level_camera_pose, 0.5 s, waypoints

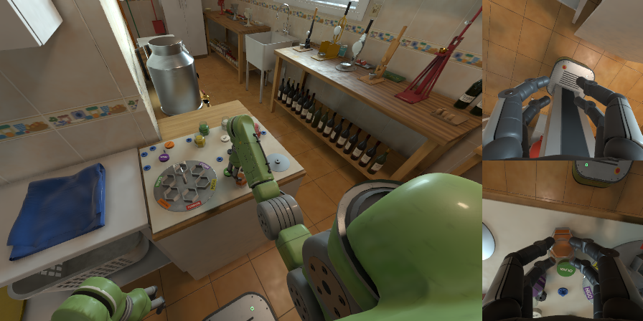R -1 623 493, 0 100 0, -80 0 -60, 21, tips 19 -19 146, 18 18 146, -18 18 146, -18 -20 146. L -263 657 25, 0 100 0, 67 0 74, 40, tips 18 28 147, 18 -28 146, -18 -28 146, -18 28 147. Base. Camera 710, 0 74 68, 100 0 0
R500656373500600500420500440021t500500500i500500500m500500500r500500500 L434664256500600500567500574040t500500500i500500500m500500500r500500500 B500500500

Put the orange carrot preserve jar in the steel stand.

R484649370500600500422500438006t499519492i500472487m500472487r500530486
